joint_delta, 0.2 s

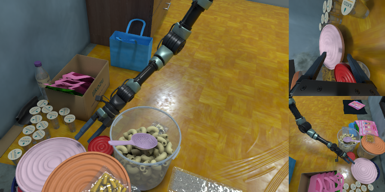R joints 14 22 -46 52 -6 -14 -64, 639 141 98, 80 23 -56, -54 -16 -83, 70. Torso joints 20. Camera 656 654 800, -33 -65 -69, -91 40 7

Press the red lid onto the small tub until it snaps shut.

R455522533449476521535500
